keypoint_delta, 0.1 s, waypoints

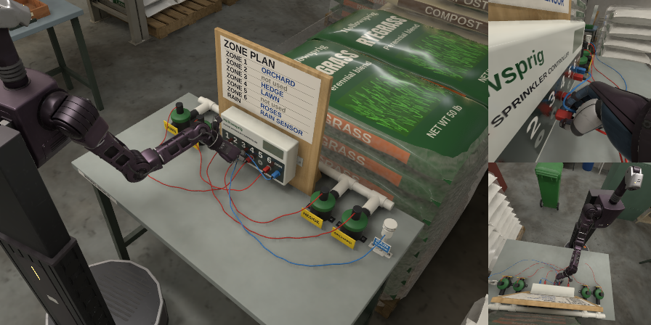R -19 1118 1188, 35 82 46, 74 6 -67, 10, tips 11 27 104, 22 49 106, 6 50 105, -8 34 48, -18 34 44. Base. Camera 1232, 0 70 72, 100 0 0

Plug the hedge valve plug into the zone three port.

R503499509508499494493498507t505532485i494482492m498485493r500500499l500500500 B500500501
